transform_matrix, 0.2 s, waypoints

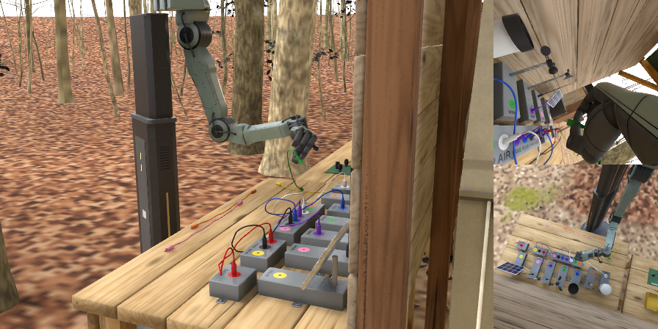R 207 -592 220, -66 -44 -61, -1 -81 59, 1, tips 22 40 128, 25 67 131, 8 54 76, -14 52 67. Base. Camera -799 -2104 625, 46 86 -23, 88 -47 -2
matrix: 0.755 -0.009 -0.655 0.207 -0.393 -0.807 -0.442 -0.592 -0.525 0.591 -0.613 0.220; gripper: 0.001; thumb: 0.022 0.040 0.128; index: 0.025 0.067 0.131; middle: 0.008 0.054 0.076; ring: -0.014 0.052 0.067
base: 0.000 0.000 0.000

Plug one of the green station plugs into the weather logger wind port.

matrix: 0.734 0.203 -0.648 0.217 -0.196 -0.850 -0.489 -0.608 -0.650 0.486 -0.584 0.192; thumb: 0.023 0.050 0.124; index: 0.027 0.057 0.125; ring: -0.014 0.051 0.068
